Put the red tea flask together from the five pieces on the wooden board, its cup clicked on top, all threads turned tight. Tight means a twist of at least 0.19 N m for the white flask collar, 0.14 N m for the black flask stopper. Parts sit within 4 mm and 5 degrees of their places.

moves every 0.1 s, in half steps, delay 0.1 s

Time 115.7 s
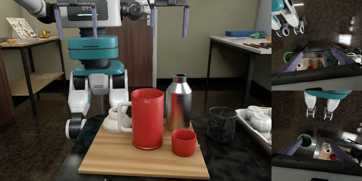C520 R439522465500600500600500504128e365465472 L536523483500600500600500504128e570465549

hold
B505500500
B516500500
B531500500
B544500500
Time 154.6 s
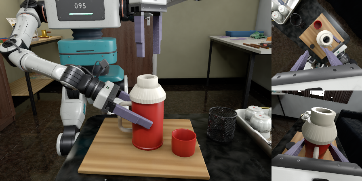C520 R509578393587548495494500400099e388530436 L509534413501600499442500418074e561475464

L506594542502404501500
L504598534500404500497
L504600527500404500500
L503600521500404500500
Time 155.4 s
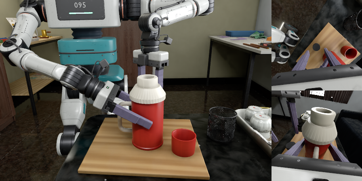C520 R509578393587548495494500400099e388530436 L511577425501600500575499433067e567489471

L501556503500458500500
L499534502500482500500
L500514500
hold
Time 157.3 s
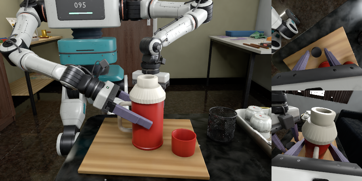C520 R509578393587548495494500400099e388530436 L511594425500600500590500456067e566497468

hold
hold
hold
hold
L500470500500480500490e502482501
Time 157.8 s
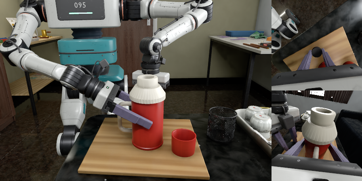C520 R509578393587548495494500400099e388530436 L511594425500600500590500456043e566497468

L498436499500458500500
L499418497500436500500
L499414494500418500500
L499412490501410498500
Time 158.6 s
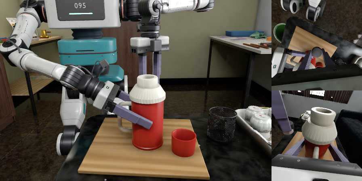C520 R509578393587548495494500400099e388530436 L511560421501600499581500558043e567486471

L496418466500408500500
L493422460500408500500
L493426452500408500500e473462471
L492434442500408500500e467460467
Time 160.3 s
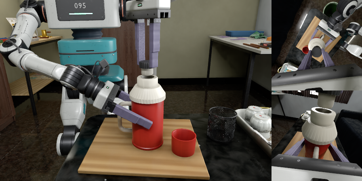C520 R509578393587548495494500400099e388530436 L507537393501600500438500578043e551474453

L500520500
L500516500
L500514500500504500500
L500508500500526500500
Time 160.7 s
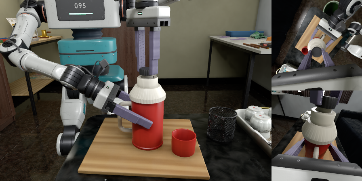C520 R509578393587548495494500400099e388530436 L507542393501600500438500578043e552476453

L500506500498554499500
L500506500500580500500e502502501
L500504500500598500500
R502500501500500500500 L500504500500604500500
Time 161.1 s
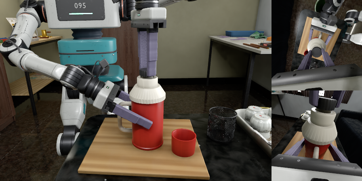C520 R509578393587548495494500400099e388530436 L507542393500600500470500596043e552476453

L500504500500606500500
L500504500500606500500e502504501
L500504500500606500500
L500504500500606500500
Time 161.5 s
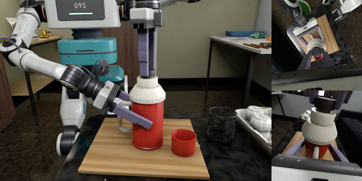C520 R509578393587548495494500400099e388530436 L507542393500600500548500588043e552478453

L500504500500606500500e502502501
L500504500500606500500
L500504500500608500500
L500504500500608500500
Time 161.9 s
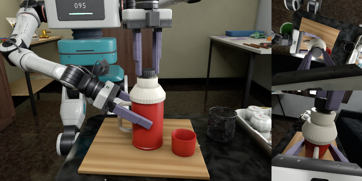C520 R509578393587548494494500400099e388530436 L507542393501600500596500527043e552479453

L500504500500606500500e502502501
L500502500500606500500
L500502500500606500500
L500502500500606500500
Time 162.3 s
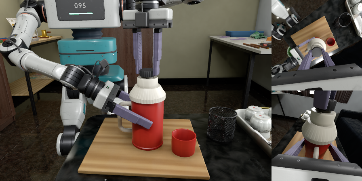C520 R509578393587548494494500400099e388530436 L507542393500600500586500449043e552480453

L500502500500604500500e500500500
L500502500501604498500
L500502500501606498500
L500502500500606500500
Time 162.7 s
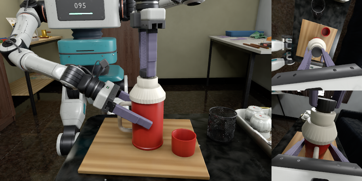C520 R509578393587548494494500400099e388530436 L507543393500600500523500403043e552481453

L500502500500604500500
L500502500500604500500e500500500
L500502500500606500500
L500502500501606498500
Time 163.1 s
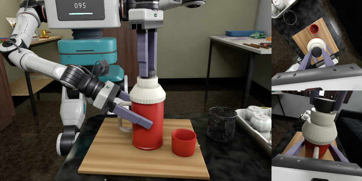C520 R509578393587548495494500400099e388530436 L507543393500600500445500416043e553482452

L500502500501604498500
L500500500500604500500e500498500
L500500500501604498500
L500500500501596498500
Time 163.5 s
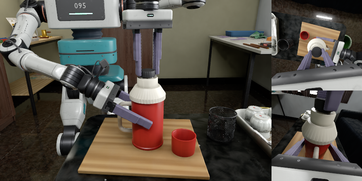C520 R509578393587549495494500400099e388530436 L507543393500600500402500481043e553483452

L500500500501582498515
L500500500500550500500
hold
hold
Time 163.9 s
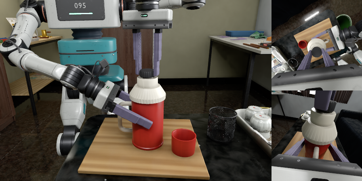C520 R509578393587548495494500400099e388530436 L507543393500600500408500539043e553484452

hold
hold
hold
hold
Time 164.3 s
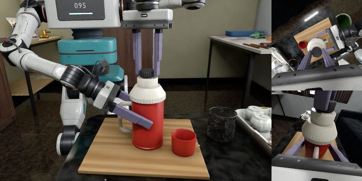C520 R509578393587549495494500400099e388530436 L507543393500600500408500540056e553484452

hold
hold
L500500500500474500500
L500502500500442500500e498494499
L500502500500418500500
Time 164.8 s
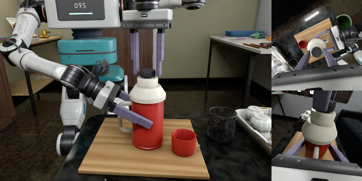C520 R509578393587549495494500400099e388530436 L507543393500600500405500532058e553484452

L500500500500402500500
L500500500500396500500e498494499
L500500500500394500500
L500498500498394499500
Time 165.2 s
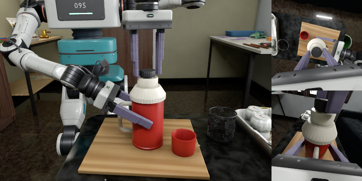C520 R509578393587549495494500400099e388530436 L507543393500600500407500463058e552483452

L502500501498394499500e502494504
L500500500500394500500
L500500500500394500500
R500500500 L500500500500394500500e498496499
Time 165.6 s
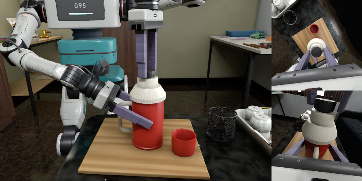C520 R509578393587548495494500400099e388530436 L507543393501600500463500407058e552482452

L500500500500394500500
L500500500499394502500e502492504
L500500500499394502500
L500500500500394500500
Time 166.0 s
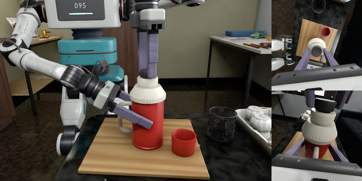C520 R509578393587548495494500400099e388530436 L507543393501600500543499410058e552481452

L500500500500396500500
L500500500500402500500e501492503
L500500500500416500500
L500500500500452500500
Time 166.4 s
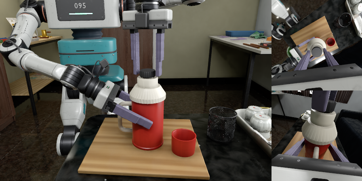C520 R509578393587549495494500400099e388530436 L507543393501600500594499466058e552480453

L500500500500484500500
hold
L500500500500500500478
hold
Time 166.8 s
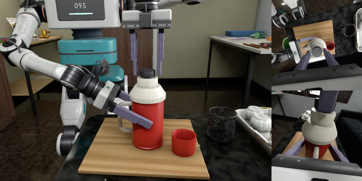C520 R509578393587548495494500400099e388530436 L507543393501600500599499488058e552480453

hold
hold
hold
hold
L499500502500506500500
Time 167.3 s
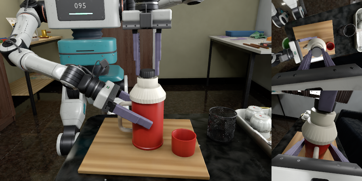C520 R509578393587549495494500400099e388530436 L507543393501600500599499488043e552480453

L499500502500528500490
L500500500502554501500
L500500500502580501500e500500500
L500500500500598500500
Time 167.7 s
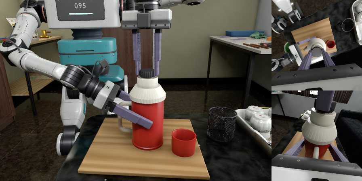C520 R509578393587549495494500400099e388530436 L507543393501600500594499467043e552481453

L500500500500604500500
L500500500503606499500
L500500500501606498500e498498499
L500500500500606500500
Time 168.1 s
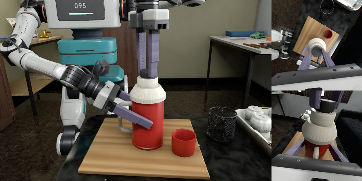C520 R509578393587549495494500400099e388530436 L507543393500600500544500410043e552482452

L500500500500606500500
L500500500501606498500
L500500500501606498500e498498499
L500500500501606498500
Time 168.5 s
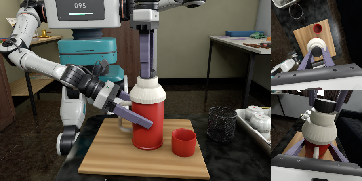C520 R509578393587548495494500400099e388530436 L507543393500600500465500406043e553483452

L501500498500606500500
L501500498500606500500
L500500500501606498500e498500499
L500500500499606497500
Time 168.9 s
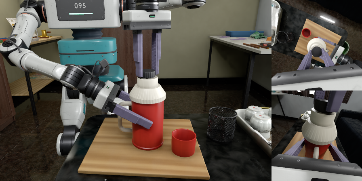C520 R509578393587548495494500400099e388530436 L507543393500600500408500461043e553484452

L501500498498598499500
L501500498500584500515
L501500498500550500500
L498500499
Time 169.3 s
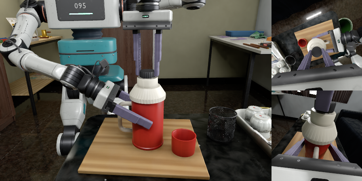C520 R509578393587548494493500400099e388530436 L507543393500600500406500533043e553484452

L498500499498502499500
hold
hold
L502500501501494498500
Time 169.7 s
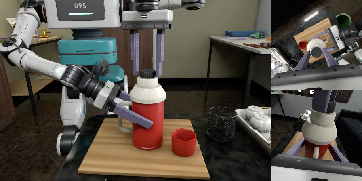C520 R509578393587549495494500400099e388530436 L507543393500600500408500540058e553484452

L502500501500472500500e498490499
L500500500500446500500
L500500500500420500500
L500500500500402500500
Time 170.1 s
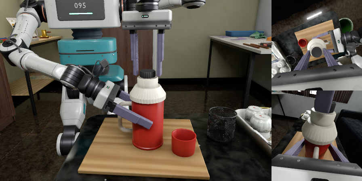C520 R509578393587549495494500400099e388530436 L507543393501600500402501519058e552483452

L500500500500396500500e502494504
L500500500498394499500
L500500500498394499500
L500502500500394500500
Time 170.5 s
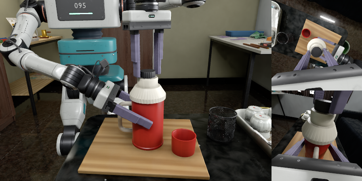C520 R509578393587549495494500400099e388530436 L507543393501600500417500445058e552483452

L500500500500394500500e502496504
L500500500500394500500
L500500500500394500500e501492503
L500500500500394500500
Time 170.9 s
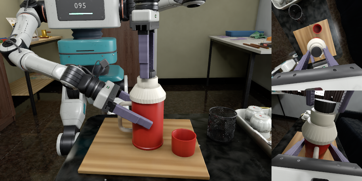C520 R509578393587549495494500400099e388530436 L507543393501600500483500401058e552482452

L500498500500394500500
L500500500500394500500
L500500500500394500500e501490503
L499500502500396500500
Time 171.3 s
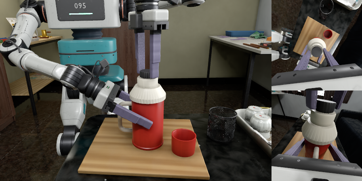C520 R509578393587549495494500400099e388530436 L507543393501600500560500420058e552482452

L500500500498402499500
L500500500500416500500
L500500500499450502500
hold
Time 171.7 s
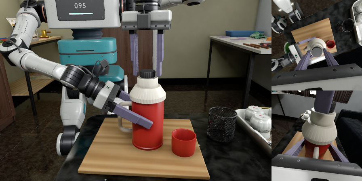C520 R509578393587549495494500400099e388530436 L507543393501600500598499481058e552480452

hold
L500500500500502500478
hold
hold
hold
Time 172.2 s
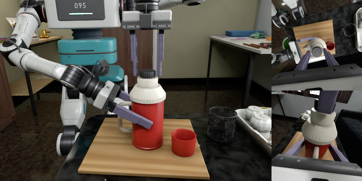C520 R509578393587549495494500400099e388530436 L507543393500600500599500487058e553481453

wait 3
L500500500500500500490
hold
hold
L500500500500526500500
L500500500500554500500e498496499
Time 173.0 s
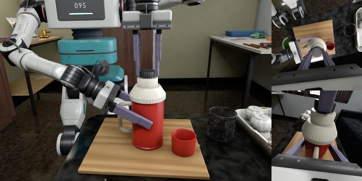C520 R509578393587549495494500400099e388530436 L507543393501600500599499487043e553481453

L500500500501576498500
L499500502501592498500
L500500500500598500500
L500500500500600500500e500498500
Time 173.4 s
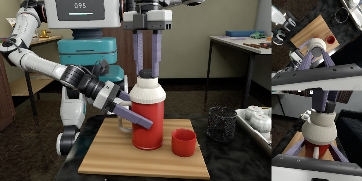C520 R509578393587548495494500400099e388530436 L507543393501600500578499437043e553481453

L500500500501600498500
L500500500501600498500
L500500500501600498500
L500500500500600500500
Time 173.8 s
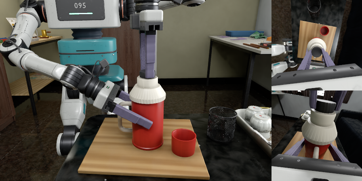C520 R509578393587549495494500400099e388530436 L507543393500600500513500401043e553482452

L500500500500600500500e500500500
L500500500500600500500
L500500500500600500500
L500500500500600500500
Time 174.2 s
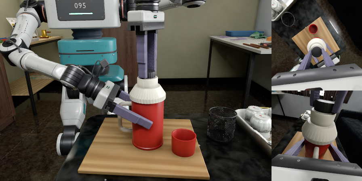C520 R509578393587549495494500400099e388530436 L507544393500600500440500420043e553483452

L500500500500600500500e500500500
L500500500500600500500
L498500499500602500500
L499500497500596500500e498500499
